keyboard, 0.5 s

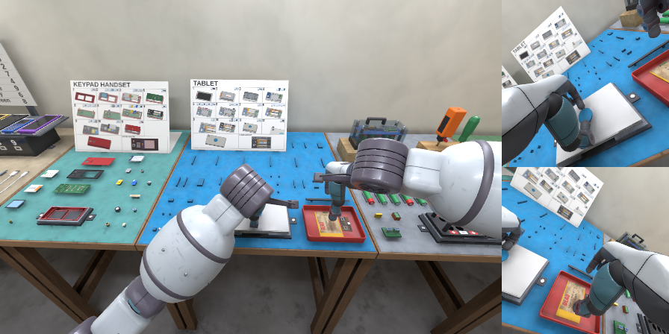R 224 462 453, 1 100 4, 12 -5 99, 49, tips 21 11 153, 22 105 154, 9 54 93. L 11 526 466, -3 100 7, -3 7 -100, 17, tips 24 -32 133, 26 -83 135, 9 -55 80. Base. Camera 556, 0 60 80, 100 0 0

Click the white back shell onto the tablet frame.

L> f12 x15 thumb 0 1 1 index 0 -1 1 middle 0 1 2
